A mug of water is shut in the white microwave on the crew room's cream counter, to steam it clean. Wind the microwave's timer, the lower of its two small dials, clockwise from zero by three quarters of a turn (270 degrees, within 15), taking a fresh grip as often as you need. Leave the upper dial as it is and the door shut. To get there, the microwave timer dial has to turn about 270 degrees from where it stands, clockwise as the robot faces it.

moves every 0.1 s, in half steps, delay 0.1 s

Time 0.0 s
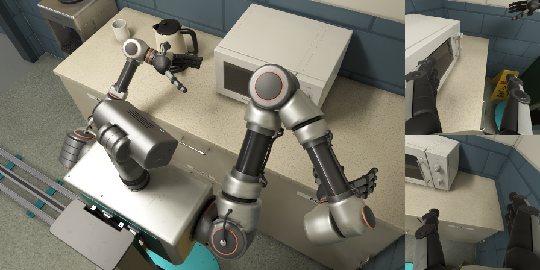C555 R583706356548542577587471461126t500425645i523574647m500574647r477574647e532640380 L474717472588533466465499406126t500576645i523426647m500426647r477426647e380759455

hold
B500504500
B500513500
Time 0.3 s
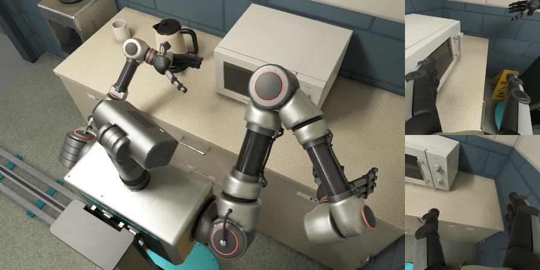C555 R583706356548542577587472461126t500425645i523574647m500574647r477574647e531640380 L473716472588533466465499406126t500576645i523426647m500426647r477426647e379759456

B500525500
B500537500
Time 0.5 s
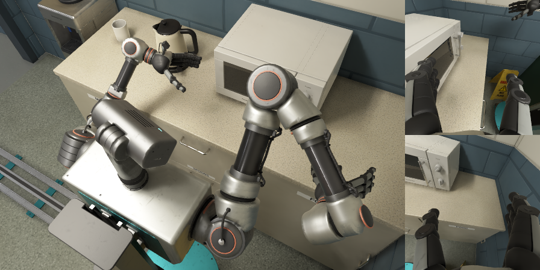C555 R580706358548542577588472461126t500425645i523574647m500574647r477574647e527640382 L470716474588533466465499406126t500576645i523426647m500426647r477426647e375759458

B500547499
B500554499
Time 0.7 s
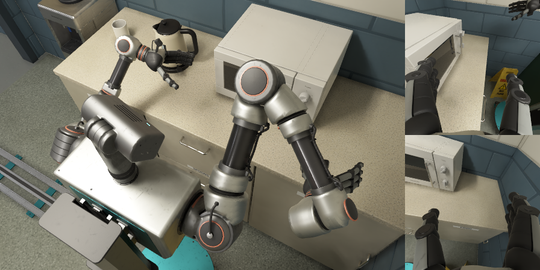C555 R570706364548542577587472461126t500425645i523574647m500574647r477574647e518640387 L461717479588533466465499406126t500576645i523426647m500426647r477426647e367759464

B500559499
B500562499
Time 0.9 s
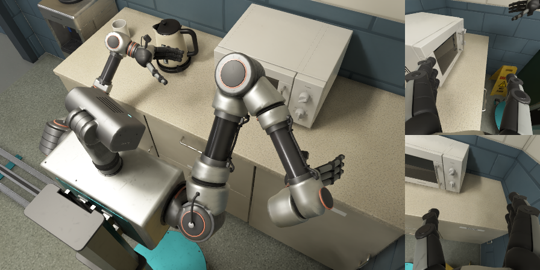C555 R556706372549542577587471460126t500425645i523574647m500574647r477574647e507640394 L446717488588533466465499407126t500576645i523426647m500426647r477426647e355759470

B500562499
B500560500
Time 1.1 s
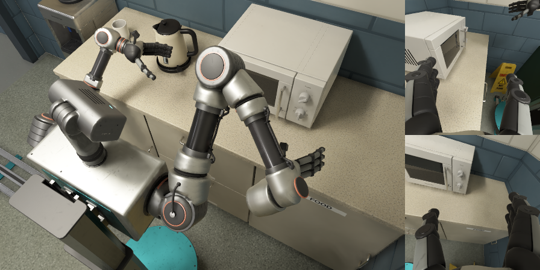C555 R544706379549542577587471460126t500425645i523574647m500574647r477574647e495640401 L434717495588533466464499407126t500576645i523426647m500426647r477426647e344759478

B500555500
B500547500
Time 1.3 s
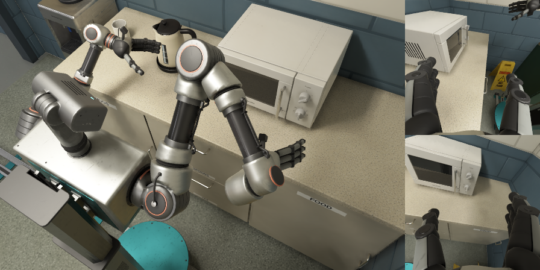C555 R533706386549542577587471460126t500425645i523574647m500574647r477574647e484640408 L424717502588532466464499407126t500576645i523426647m500426647r477426647e333759484

B500537499
B500526499
